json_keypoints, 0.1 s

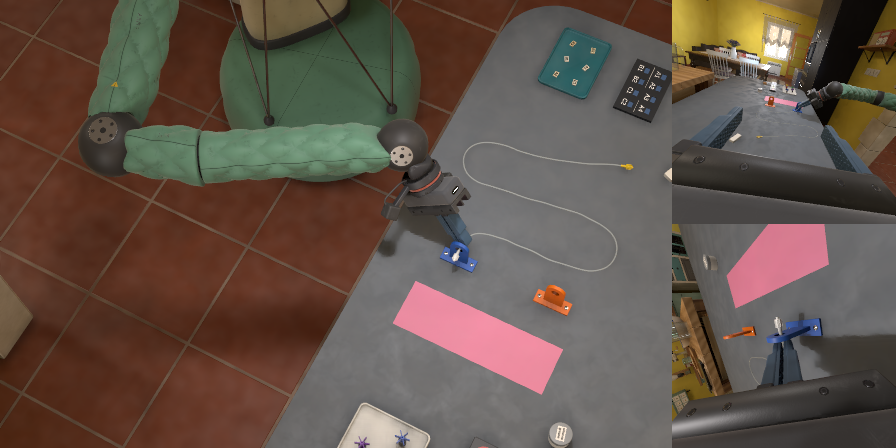R 888 -65 52, 66 24 -71, -57 -47 -68, 2. L 694 439 231, 59 -81 -7, -81 -59 0, 110. Camera 1605 -521 1826, -42 14 -90, 41 91 -6
{"right": {"points": [808.9, -93.5, 137.8, 894.1, -59.6, 59.6, 881.6, -69.9, 44.6]}, "left": {"points": [623.3, 536.3, 239.9, 640.9, 401.2, 231.2, 746.2, 477.5, 231.7]}}

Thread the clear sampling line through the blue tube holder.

{"right": {"points": [810.9, -96.4, 137.1, 896.1, -61.0, 59.5, 882.7, -71.9, 43.4]}, "left": {"points": [623.3, 536.2, 239.8, 641.0, 401.2, 231.1, 746.2, 477.5, 231.8]}}
